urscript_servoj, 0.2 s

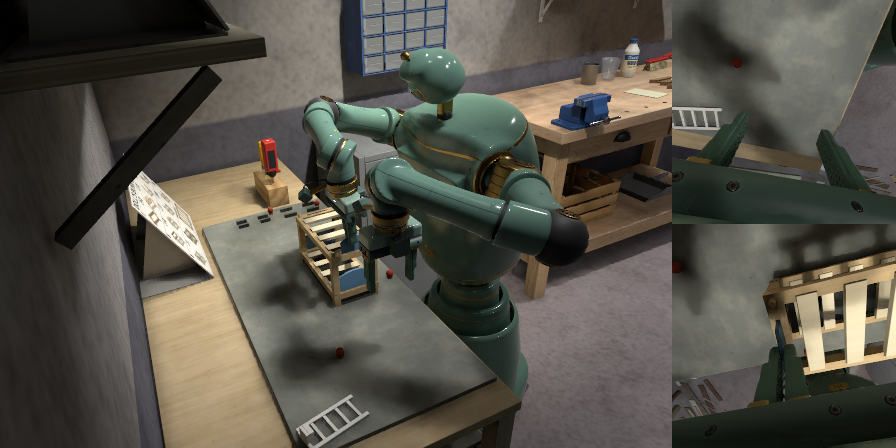R joints 127 -9 -97 72 -93 107 44, 452 110 191, -11 0 -99, 0 -100 0, 4. L joints 121 64 -87 113 -123 129 -86, 463 309 199, 1 0 -100, -100 0 -1, 76. Torso joints 210. Base. Camera 852 991 763, -33 -81 -48, -91 41 -7
servoj([2.2160, -0.1488, -1.7012, 1.2599, -1.6307, 1.8707, 0.7752]) # right
rq_move(246) # right
servoj([2.1124, 1.1132, -1.5252, 1.9769, -2.1445, 2.2573, -1.4934]) # left
rq_move(79) # left
set_torso([0.210])
set_base([0.000, 0.000, 0.0000])

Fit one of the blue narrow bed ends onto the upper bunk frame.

servoj([2.2111, -0.1484, -1.7043, 1.2593, -1.6332, 1.8658, 0.7759]) # right
rq_move(255) # right
set_base([0.000, 0.000, 0.0001])
